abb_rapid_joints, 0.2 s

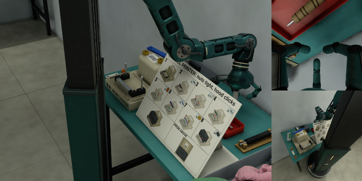R joints -20 17 75 -21 -107 -40, 475 119 101, 24 17 -96, 48 84 27, 34, tips 0 -26 136, 22 13 137, -22 13 136. Torso joints 827. Base. Camera 121 -1186 994, -4 83 -55, 100 5 0
MoveAbsJ [-20.4,17.4,74.7,-20.6,-106.9,-39.9], vmax, fine, tool0;
g_MoveTo 34.3;
Set_thumb [0.0,-25.6,136.2];
Set_index [21.9,12.7,136.6];
Set_middle [-22.0,12.7,136.0];
Set_torso [827.2];
Set_base [0.0,0.0,0.0];

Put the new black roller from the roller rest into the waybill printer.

MoveAbsJ [-18.7,16.3,76.3,-20.9,-107.5,-40.1], vmax, fine, tool0;
g_MoveTo 34.1;
Set_index [22.2,12.3,135.9];
Set_middle [-22.1,13.2,136.1];
Set_base [5.3,0.1,1.3];
